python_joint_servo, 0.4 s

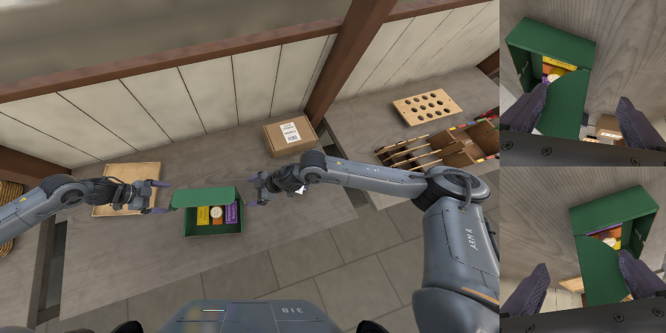R joints 68 40 -96 115 -44 -8 67, 363 -5 177, -4 59 -81, -100 3 7, 93. L joints 78 87 -109 114 -43 18 38, 340 332 176, 6 -58 -81, 98 19 -7, 93. Torso joints 774. Base. Head 0 69. Camera 216 0 841, 36 0 -93, 0 -100 0
right.servo_j([1.186, 0.701, -1.672, 2.005, -0.776, -0.132, 1.170])
right.gripper.move(0.093)
left.servo_j([1.365, 1.511, -1.906, 1.998, -0.759, 0.316, 0.660])
left.gripper.move(0.093)
torso.move(0.774)
base.move(0.000, 0.000, 0.000)
head.move(-0.001, 1.200)

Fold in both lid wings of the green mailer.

right.servo_j([1.266, 0.561, -1.738, 1.994, -0.740, -0.170, 0.829])
left.servo_j([1.374, 1.461, -1.890, 2.110, -0.737, 0.217, 0.313])
